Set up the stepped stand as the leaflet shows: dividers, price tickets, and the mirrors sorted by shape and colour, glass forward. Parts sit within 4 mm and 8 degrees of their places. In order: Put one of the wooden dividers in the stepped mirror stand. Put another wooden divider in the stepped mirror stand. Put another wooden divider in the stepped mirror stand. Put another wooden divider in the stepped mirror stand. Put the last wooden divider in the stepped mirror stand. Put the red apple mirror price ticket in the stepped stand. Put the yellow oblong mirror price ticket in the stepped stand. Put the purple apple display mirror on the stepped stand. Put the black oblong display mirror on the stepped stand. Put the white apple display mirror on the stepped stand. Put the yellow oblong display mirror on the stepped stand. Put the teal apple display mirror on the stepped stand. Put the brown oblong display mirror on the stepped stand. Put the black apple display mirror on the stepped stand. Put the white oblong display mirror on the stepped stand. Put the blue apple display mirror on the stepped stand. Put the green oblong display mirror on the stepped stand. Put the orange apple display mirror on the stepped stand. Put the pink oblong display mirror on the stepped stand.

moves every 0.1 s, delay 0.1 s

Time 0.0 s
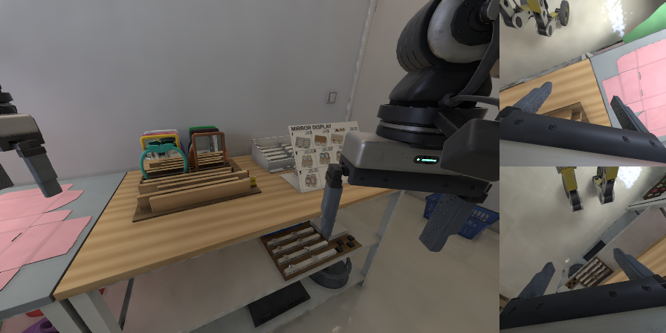C523 R541544291500600500402500518110e605502260 L400540312500600500402500518110e386497242 E511523

hold
R500498500 L500498500
R500494500e500494500 L500494500e500494500
R500488500e500487500 L500488500e500487500
R500482500e500481500 L500482500e500481500
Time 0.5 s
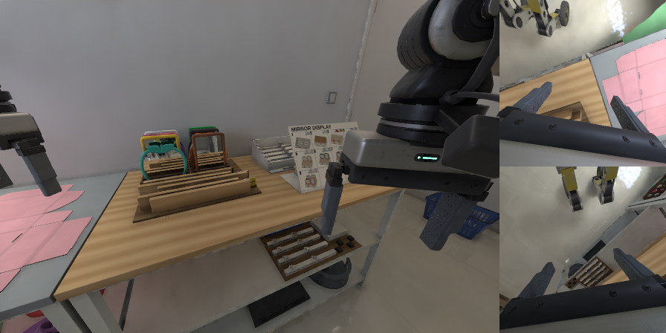C523 R541543291500600500402500518110e605503260 L400540312500600500402500518110e386498242 E511523

R500477500e500479500 L500477500e500479500
R500474500e499477500 L500474500e501477500
R500475500e499478500 L500475500e501477500
R500478500e500479500 L500478500e500479500
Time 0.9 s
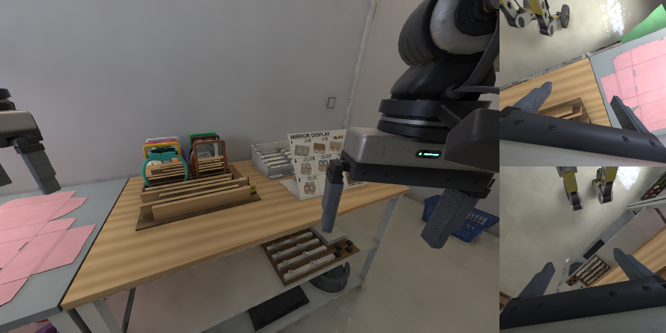C523 R541542291500600500402500518110e605503260 L400539312500600500402500518110e386498243 E511523

R500479500e500479500 L500479500e500479500
R500479500e500479500 L500479500e500479500
R500479500e500479500 L500479500e500479500
R500480500e500479500 L500480500e500480500
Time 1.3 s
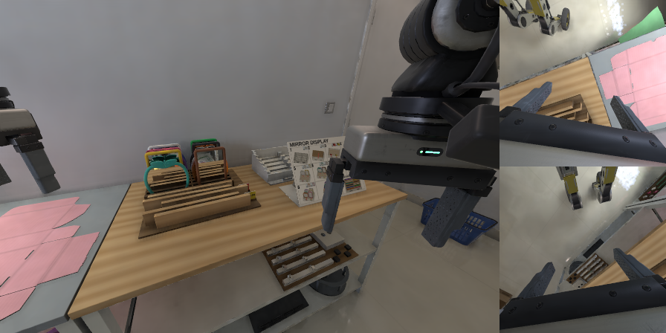C523 R541542291500600500402500518110e605503260 L400539312500600500402500518110e387497243 E511523

R500480500e500480500 L500481500e500480500
R500480500e500480500 L500480500e500480500
R500480500e500480500 L500480500e500480500
R500481500e500480500 L500481500e500480500
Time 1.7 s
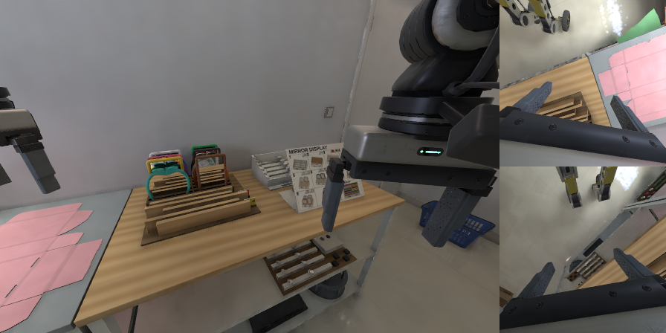C523 R541542291500600500402500518110e605503260 L400539312500600500402500518110e387497243 E511523

R500481500e500480500 L500481500e500480500
R500480500e500480500 L500479500e500480500
R500480500e500480500 L500480500e500480500
R500483500e501481500 L500483500e499481500
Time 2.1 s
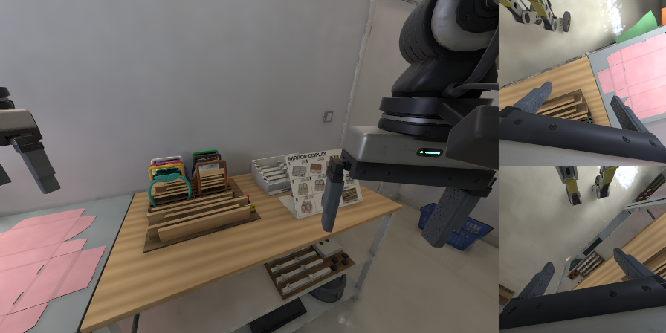C523 R541542291500600500402500518110e605503260 L400539312500600500402500518110e387497242 E511523

R500488500e501483501 L500488500e498484500
R500494500e501490501 L500494500e498491500
hold
hold
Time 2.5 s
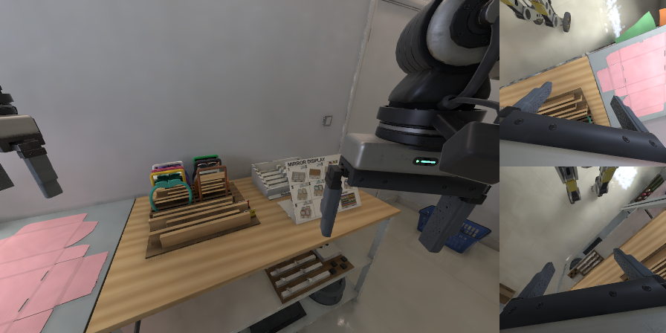C523 R541544291500600500402500518110e605502260 L400541312500600500402500518110e386497242 E511523

hold
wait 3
L499500501
L498501502501499501500
L498502503
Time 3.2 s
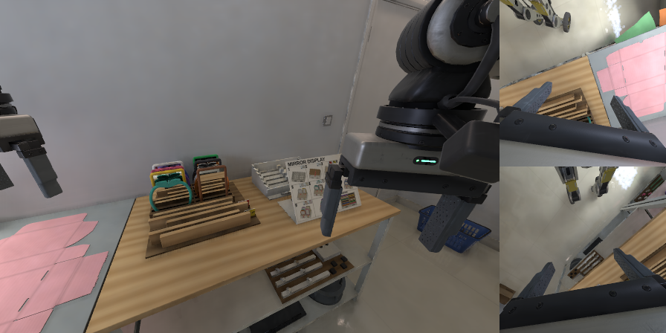C523 R541544291500600500402500518110e605502260 L400541312500600500402500518110e386497243 E511523

L497502504502499501500
L495503505503498502500
L494503506503498503500e497506500
L493504507504498503500e496507502
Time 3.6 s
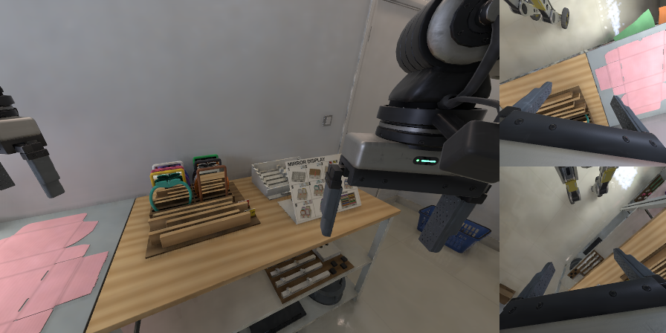C523 R541544291500600500402500518110e605502260 L398542314498600503401497516110e386498242 E511523

L492505509504497503500e496507501
L492505509505497503500e496506501
L491505511506497503500e496507501
L490505512507496504500e495507501
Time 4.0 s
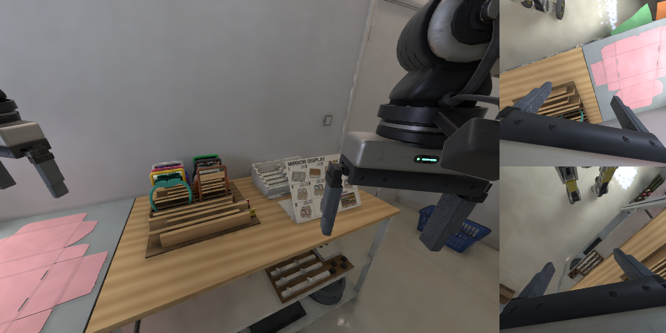C523 R541544291500600500402500518110e605502260 L395543318493599509401492512110e384500243 E511523

L490505513507496504500e495508502
L490505515508496504500e495509502
L489506516508496505500e495510502
L489505517509496505500e495510502
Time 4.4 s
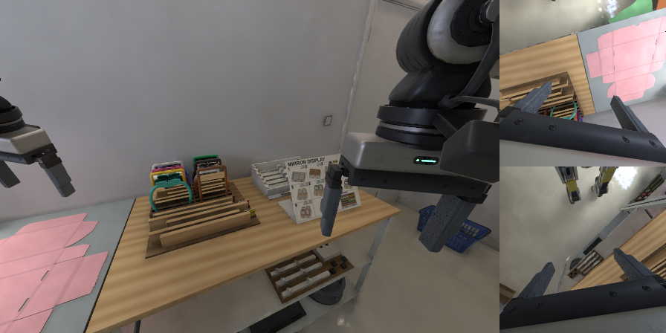C523 R541544291500600500402500518110e605502260 L391546323487597518401486505110e382504244 E511523

L489504518510496505500e495511502
L489503519511497505500e494513502
L490503521512497505500e494513503
L491502522513497504500e494514502
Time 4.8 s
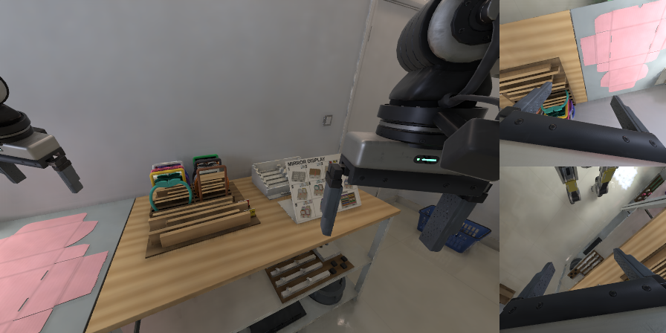C523 R541544291500600500402500518110e605502260 L386548331478592531403478497110e380509245 E511523

L492500523514497504500e495514504
L493498524514497504500e495515504
L495497525515498504500e495516505
L497496526516499504500e495517505
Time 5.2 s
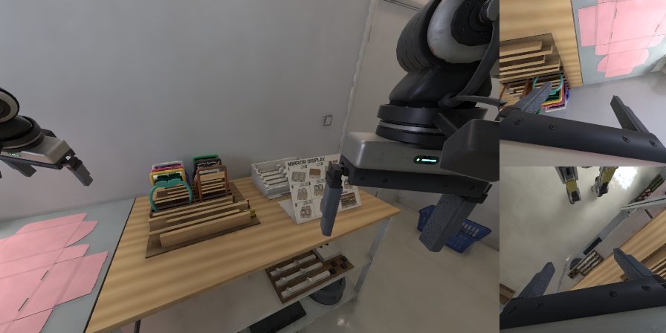C523 R541544291500600500402500518110e605502260 L382548341470583547404473487110e377515247 E511523

L499494526517499504500e495518505
L502491526518500503500e496517506
L505489527519501503500e497517507
L508487526519502502500e497520507
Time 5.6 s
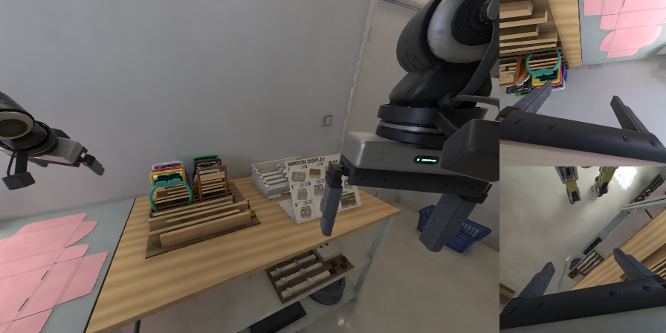C523 R541544291500600500402500518110e605502260 L381546352465567565406472479110e375522249 E511523

L512484525520504502500e498519507
L516481525521505501500
L520479523521506501500
L523478521521507501500
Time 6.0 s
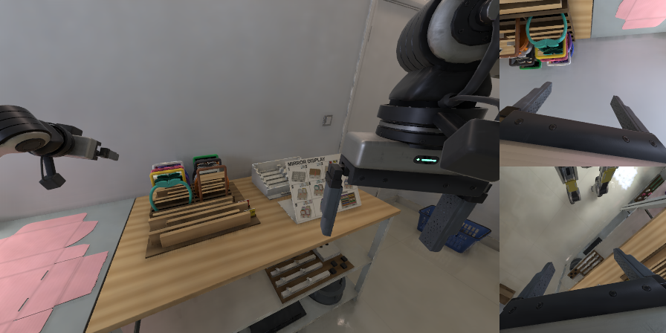C523 R541544291500600500402500518110e605502260 L386539363467544584406476476110e375530253 E511523

L528475518522508500500
L532473515523509500500
L536471512523511500500
L539471508522512501500e503519511
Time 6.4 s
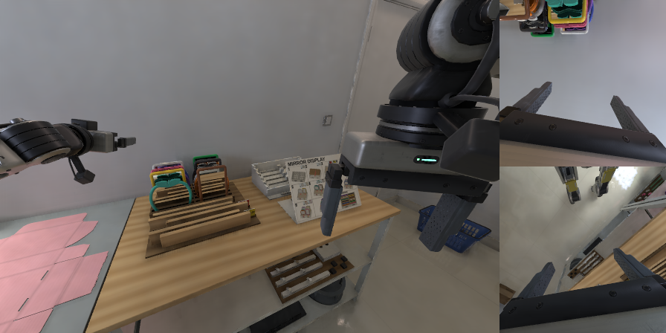C523 R541544291500600500402500518110e605502260 L397528371477515596404482480110e375539257 E511523

L540471505521513502500e505517512
L539473503520513504500e506517513
L536478502518512507500e506516512
L532485504516510512500e507513513
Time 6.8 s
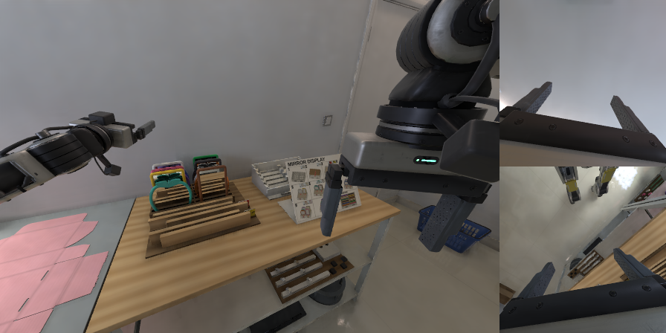C523 R541544291500600500402500518110e605502260 L414516374496484599402483493110e377548263 E511523

L528495507514509517500e506512510
L527505511512508522500e506510510
L526515513509506525500e507506512
L528523515507506528500e506504511
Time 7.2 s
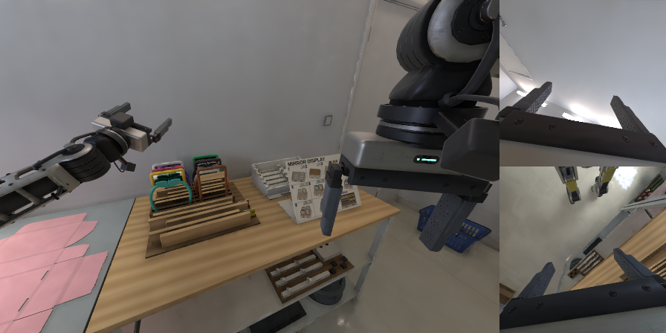C523 R541544291500600500402500518110e605502260 L427514377516465593408460501110e380553268 E511523

L530532515505507531500e507504512
L531543515502508534500e507503512
L526550514496511533500
L515545509490513526500
